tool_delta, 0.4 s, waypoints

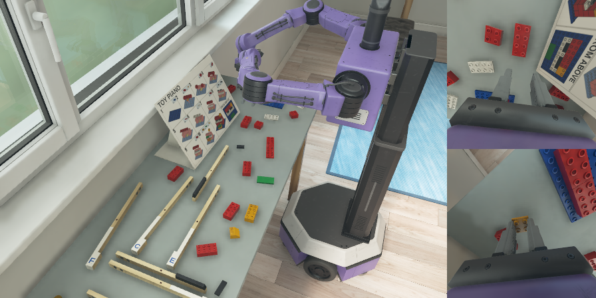R 93 982 1605, 0 100 0, 68 0 -73, 24. L 102 952 1396, 0 100 0, -92 0 39, 38. Base. Camera 1763, -1 66 75, 100 1 0

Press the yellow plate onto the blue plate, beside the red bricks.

R542588476499501580476 L500500500 B500500500
